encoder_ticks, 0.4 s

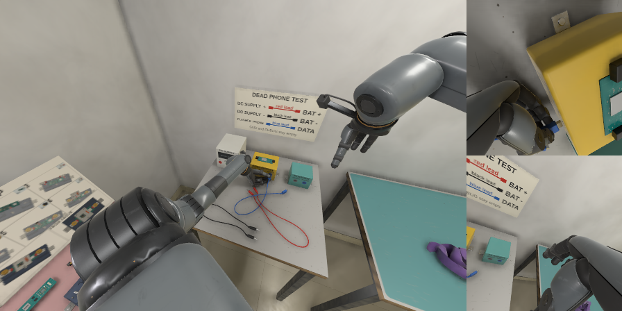R joints 101 35 -67 84 -110 88 -111, 557 88 425, 0 0 -100, 100 0 0, 96, tips 17 -13 122, 29 106 123, 6 107 125, -18 107 121. L joints 15 27 6 70 66 -64 112, 646 343 45, 68 -73 -9, 3 -10 99, 3, tips 17 -36 122, 24 -57 124, 6 -56 124, -14 -43 57. Torso joints 736. Base. Head 46 41. Camera 107 61 699, 53 55 -65, 72 -69 0
3198,2451,1281,2998,794,3044,783,96,17,-13,122,29,106,123,6,107,125,-18,107,121,2224,2351,2114,2844,2804,1324,3320,3,17,-36,122,24,-57,124,6,-56,124,-14,-43,57,736,0,0,2048,2573,2510

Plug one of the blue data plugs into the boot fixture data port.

3196,2450,1280,2994,793,3042,780,96,17,-13,122,29,106,124,6,107,125,-18,107,121,2245,2353,2113,2815,2807,1327,3310,0,23,-71,104,22,-38,115,6,-39,114,-13,-43,56,735,0,0,2048,2573,2510
